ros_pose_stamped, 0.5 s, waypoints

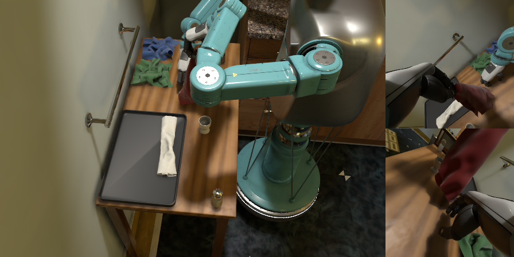R 496 -74 45, 0 0 -100, 18 98 0, 38, tips 15 20 124, 21 74 125, 4 74 125. L 431 47 303, 0 0 -100, -100 -8 0, 0, tips 15 -45 123, 21 -57 125, 4 -54 124. Base. Camera 283 951 1107, 10 -58 -81, -98 -18 0
right_pose: {position: {x: 0.4959, y: -0.0741, z: 0.0450}, orientation: {x: -0.089, y: -0.996, z: 0.002, w: 0.001}}
right_gripper: {position: 0.0384}
right_thumb: {thumb_x: 0.0151, thumb_y: 0.0204, thumb_z: 0.1241}
right_index: {index_x: 0.0213, index_y: 0.0738, index_z: 0.1253}
right_middle: {middle_x: 0.0042, middle_y: 0.0736, middle_z: 0.1253}
left_pose: {position: {x: 0.4308, y: 0.0472, z: 0.3025}, orientation: {x: 0.736, y: -0.677, z: 0.000, w: 0.001}}
left_gripper: {position: 0.0000}
left_thumb: {thumb_x: 0.0151, thumb_y: -0.0445, thumb_z: 0.1228}
left_index: {index_x: 0.0207, index_y: -0.0572, index_z: 0.1254}
left_middle: {middle_x: 0.0039, middle_y: -0.0541, middle_z: 0.1243}
base: {forward: 0.0000, left: 0.0000, turn_left: 0.000}

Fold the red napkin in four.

right_gripper: {position: 0.0383}
right_thumb: {thumb_x: 0.0153, thumb_y: 0.0207, thumb_z: 0.1241}
right_index: {index_x: 0.0212, index_y: 0.0733, index_z: 0.1252}
right_middle: {middle_x: 0.0042, middle_y: 0.0737, middle_z: 0.1252}
left_thumb: {thumb_x: 0.0162, thumb_y: -0.0513, thumb_z: 0.1204}
left_index: {index_x: 0.0201, index_y: -0.0488, index_z: 0.1223}
left_middle: {middle_x: 0.0044, middle_y: -0.0528, middle_z: 0.1239}
